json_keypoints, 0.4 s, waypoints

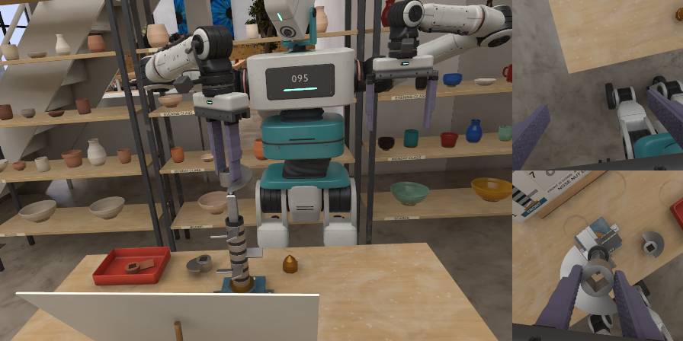R 537 -152 332, 0 0 -100, -65 -76 0, 42. L 300 249 358, 0 0 -100, 0 -100 0, 128. Base. Camera 1204 22 587, -92 -16 -35, -14 99 -8
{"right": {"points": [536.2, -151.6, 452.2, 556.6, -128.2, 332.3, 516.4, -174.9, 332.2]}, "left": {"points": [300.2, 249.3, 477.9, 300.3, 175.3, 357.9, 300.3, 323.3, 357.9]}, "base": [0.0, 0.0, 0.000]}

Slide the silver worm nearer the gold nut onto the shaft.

{"right": {"points": [535.0, -151.4, 415.6, 551.5, -132.4, 295.7, 519.1, -170.0, 295.5]}, "left": {"points": [299.9, 249.4, 477.9, 300.1, 175.4, 357.9, 300.1, 323.4, 357.9]}, "base": [-0.2, 0.0, 0.000]}
